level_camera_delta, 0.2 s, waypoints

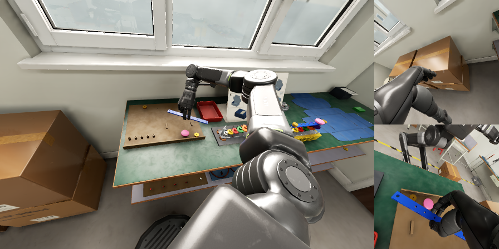R 52 467 497, 0 100 1, -28 1 -96, 14, tips 15 30 124, 24 59 126, 6 60 125, -10 42 56, -22 41 51. L -446 311 15, 0 100 0, 71 0 -70, 96, tips 15 12 123, 21 -106 124, 4 -106 125, -13 -107 122, -28 -104 102. Base. Head -46 41. Camera 558, 8 73 68, 99 -10 0

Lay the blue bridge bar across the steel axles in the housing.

R520492498500519500486t503522492i498488495m499490495r500501500l500500500 L500500500 B500500500
